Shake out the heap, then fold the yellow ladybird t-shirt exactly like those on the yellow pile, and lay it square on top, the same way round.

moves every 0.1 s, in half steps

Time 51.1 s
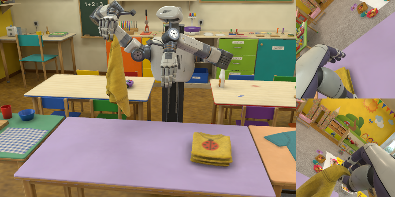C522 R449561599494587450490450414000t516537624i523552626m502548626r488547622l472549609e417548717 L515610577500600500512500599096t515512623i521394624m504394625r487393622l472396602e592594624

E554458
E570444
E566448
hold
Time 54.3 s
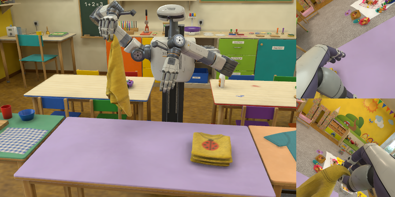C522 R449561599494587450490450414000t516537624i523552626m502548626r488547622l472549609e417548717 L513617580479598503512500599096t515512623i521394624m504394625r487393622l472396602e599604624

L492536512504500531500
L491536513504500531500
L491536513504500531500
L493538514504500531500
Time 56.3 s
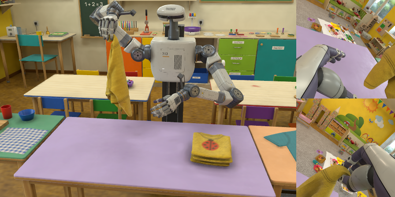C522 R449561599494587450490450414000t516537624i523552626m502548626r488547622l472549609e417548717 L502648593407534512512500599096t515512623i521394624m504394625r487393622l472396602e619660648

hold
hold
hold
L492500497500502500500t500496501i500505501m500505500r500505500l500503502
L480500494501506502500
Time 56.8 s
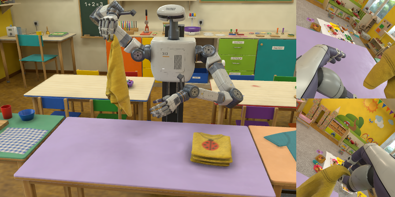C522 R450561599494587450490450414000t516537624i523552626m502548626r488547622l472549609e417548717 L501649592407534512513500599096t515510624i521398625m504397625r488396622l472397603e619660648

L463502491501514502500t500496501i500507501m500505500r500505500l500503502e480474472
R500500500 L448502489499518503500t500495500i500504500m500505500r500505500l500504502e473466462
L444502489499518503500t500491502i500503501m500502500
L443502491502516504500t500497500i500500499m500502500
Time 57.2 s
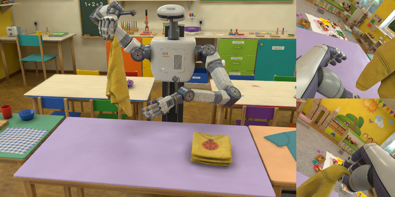C522 R449561599494587450490450414000t516537624i523552626m502548626r488547622l472549609e417548717 L491649591408532523525500597085t515502625i521403626m504401625r488402622l472402605e614655642

L446502494501514502500t500493501i500504500m500502500
L446502497501514502500t500503499i500498500m500501500
L445504501500512500500t500503499i500498500
L444504504500510500500
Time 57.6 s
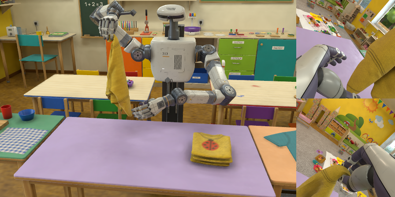C522 R450561599494587450490450414000t516537624i523552626m502548626r488547622l472549609e417548717 L480650591411531532534500594086t515503624i521402626m504403625r488402622l472402606e605650637

L444504508500508500500
L446504512500508500500
L448504515500508500500e456492492
L448506517500506500500e460494494
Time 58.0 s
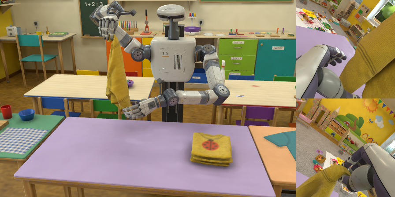C522 R450561599494587450490450414000t516537624i523552626m502548626r488547622l472549609e417548717 L469650593413531537539500592086t515504624i521402625m504403625r488402622l472402606e595649635

L458504515500504500500
L473504513
L487502506
L496502502
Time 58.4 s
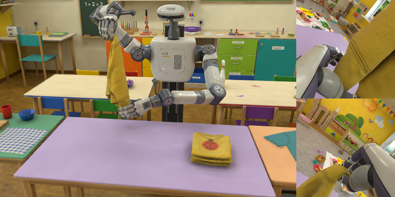C522 R450561599494587450490450414000t516537624i523552626m502548626r488547622l472549609e417548717 L464651596413531538540500591086t515504624i521402625m504403625r488402622l472402606e590649634

L500500500
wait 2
Lt500494500i500505500m500505500r500505500l500501500
hold
Lt500494500i500505500m500505500r500505500l500501500
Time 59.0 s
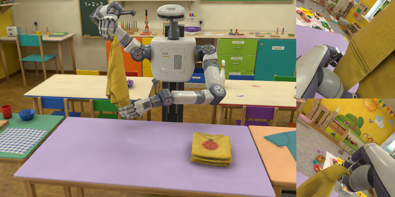C522 R450561599494587450490450414000t516537624i523552626m502548626r488547622l472549609e417548717 L464651596413531538540500591076t515498624i521407625m504407625r488407622l472403606e590649634

Lt500494500i500505500m500505500r500505500l501510504
Lt500494500i500505500m500505500r500505500l501515504
Lt500495500i500505500m500505500r500505500
Lt500495500i500505500m500505500r500505500l500505500
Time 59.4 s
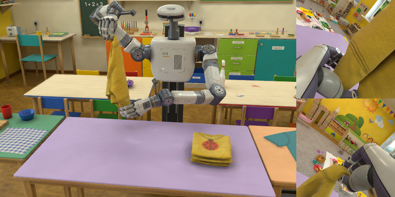C522 R450561599494587450490450414000t516537624i523552626m502548626r488547622l472549609e417548717 L464651596413531538540500591064t515492624i521413625m504413625r488413622l473418610e590649634

Lt500495500i500505500m500505500r500505500l500503500
Lt500495500i500505500m500505500r500505500l500503500
Lt500496500i500505500m500505500r500505500l500504500
Lt500496500i500505500m500505500r500505500l500503500
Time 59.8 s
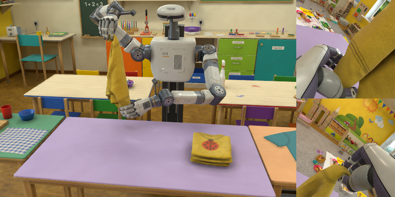C522 R450561599494587450490450414000t516537624i523552626m502548626r488547622l472549609e417548717 L464651596413531538540500591052t515486624i521420625m504419625r488419622l473421609e590649634

Lt500496500i500505500m500505500r500505500l500504500
Lt500496500i500505500m500505500r500505500l500504500
Lt500496500i500505500m500505500r500505500l500504500
Lt500496500i500505500m500505500r500505500l500504500
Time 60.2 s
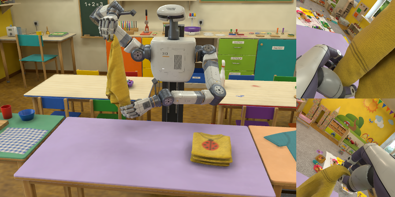C522 R450561599494587450490450414000t516537624i523552626m502548626r488547622l472549609e417548717 L464651596413531538540500591041t515482624i521426625m504426625r488426622l473426609e590649634

Lt500496500i500505500m500505500r500505500l500504500
Lt500496500i500505500m500505500r500505500l500504500
Lt500496500i500505500m500505500r500505500l500505500
Lt500496500i500505500m500505500r500505500l500505500
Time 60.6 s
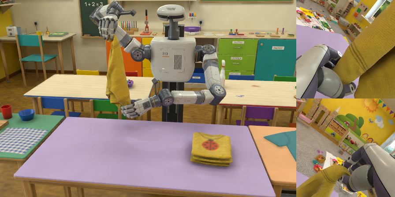C522 R450561599494587450490450414000t516537624i523552626m502548626r488547622l472549609e417548717 L464651596413531538540500591030t516477624i521432625m504432625r488432622l473432609e590649634

Lt499496500i500505500m500505500r500505500l500505500
Lt499496500i500505500m500505500r500505500l500506500
Lt500496500i500505500m500505500r500505500l500506500
Lt500495500i500506500m500505500r500505500l500506500
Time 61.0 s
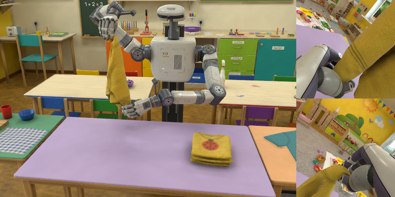C522 R450561599494587450490450414000t516537624i523552626m502548626r488547622l472549609e417548717 L464651596413531538540500591018t515472624i521439626m504439625r488438622l472439610e590649634

Lt500495500i500506500m500505500r500505500l500506500
Lt500495500i500506500m500505500r500505500l500506500
Lt500495500i500506500m500505500r500505500l500506500
Lt500495500i500506500m500505500r500505500l500506500
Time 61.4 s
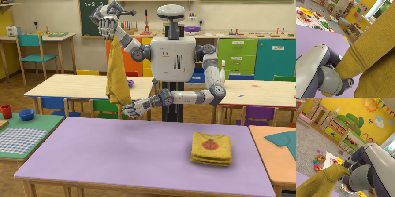C522 R450561599494587450490450414000t516537624i523552626m502548626r488547622l472549609e417548717 L464651596413531538540500591005t515466624i521446626m504445626r488445622l472447610e590649634

Lt500495500i500506499m500505500r500505500l500505500
Lt500495500i500507498m500505500r500505500
Lt500495500m500506500r500505500
Lt500493500r500505500
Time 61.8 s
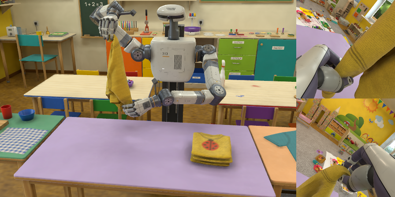C522 R450561599494587450490450414000t516537624i523552626m502548626r488547622l472549609e417548717 L464651596413531538540500591000t515464625i521450626m504450626r488451622l472451610e590649634

Lt500494499i500502499m500502499
Lt501484495i499508497m500505497
Lt503474489i498514494m500508495
Lt504467484i498519491m501511494
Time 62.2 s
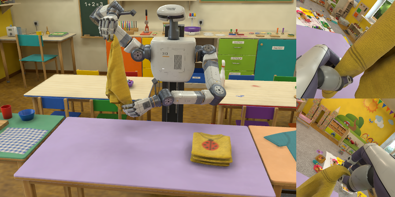C522 R450561599494587450490450414000t516537624i523552626m502548626r488547622l472549609e417548717 L464651596413531538540500591000t514462625i521449626m503450626r488454622l472451610e590649634

hold
hold
hold
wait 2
R498500501 L506496499497500499500
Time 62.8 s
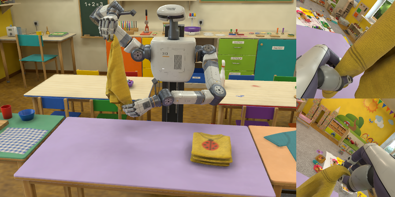C522 R450561599494587450490450414000t516537624i523552626m502548626r488547622l472549609e417548717 L464651596413531538540500591000t514461625i520449626m505450626r488454622l472451610e590649634

R496500502 L515492500
R494502501 L523486498497498497500
R492502502 L532480498494498496500
R490504502 L542474496490498493500
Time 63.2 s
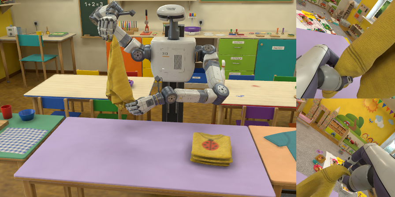C522 R448561599494587450490450414000t516537624i523552626m502548626r488547622l472549609e416548717 L468649595413534537540502592000t514461625i520449626m505450626r488454622l472451610e594648634

R488504503 L551468496490498492500
R486506504 L556462496490496492500
R485506505499498498500 L558460497489496490500
R485508505 L558458497486496489500
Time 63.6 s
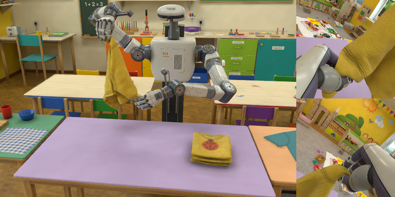C522 R445562600495586450490450414000t516537624i523552626m502548626r488547622l472549609e414551718 L481641594415543531537507593000t514461625i520449626m505450626r488454622l472451610e604645633

R484508503501498497500 L556454496486496489500e550462494
R486508502 L552454498486496489500
R486508504499500498500 L550452499485496487500
R486508504499500498500 L548450500485494487500
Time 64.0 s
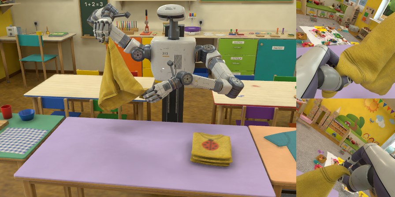C522 R443564601497586450490450414000t516537624i523552626m502548626r488547622l472549609e412553719 L492632593418553523535514593000t514462625i520449626m505450626r488454622l472451610e613638632

R486506504 L546450499485494487500
R486506504501498497500 L541450499485494487500
R488508503501498497500 L538448500485494487500
R488508503498498496500 L536446501484492485500
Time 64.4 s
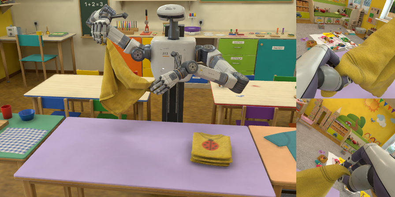C522 R440565602499587450490450414000t516537624i523552626m502548626r488547622l472549609e409556720 L499623593422561514532520593000t514462625i520449626m505450626r488454622l472451610e619630632

R488508503498498496500 L534446502484492485500
R486508504 L531444501484492485500
R488508503501498497500 L529444502484492485500
R488508503501498497500 L529440502483490483500e508444494
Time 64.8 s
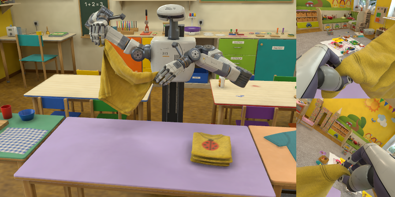C522 R438567602501586450490450414000t516537624i523552626m502548626r488547622l472549609e407559721 L507611593429571501529528592000t514462625i520449626m505450626r488454622l472451610e622621631

R488508503500498496500 L528440503483488483500e511440495
R488510503498498496500 L526438503483488483500
R490510502498498496500 L524438504483488482500
R490510502500498496500 L524434504483488482500
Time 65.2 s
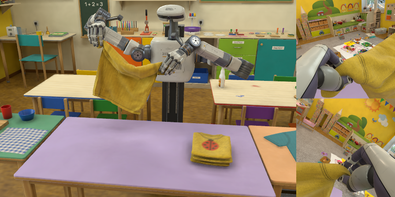C522 R436569603504586449490450414000t516537624i523552626m502548626r488547622l472549609e405563722 L512600593437577488525534590000t514462625i520449626m505450626r488454622l472451610e623609630

R490510502500498496500 L522434505483488482500
R491510504500498496500 L520434504483486482500
R491510504500496496500 L516434506483486482500
R490510502500496496500 L513436505484486481500
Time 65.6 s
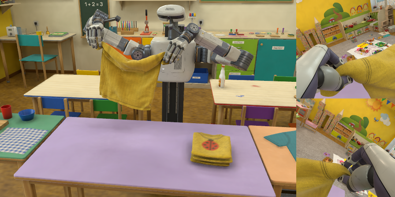C522 R434571603508586449490450414000t516537624i523552626m502548626r488547622l472549609e403566723 L517585593451582471521543588000t514462625i520449626m505450626r488454622l472451610e621597629

R490510502498498496500 L511440504485486483500
R494508501498498496500 L508450503487488486500e483442506
R496506502 L506460504488490488500e487454506
R498504501501498497500 L503468503491492491500
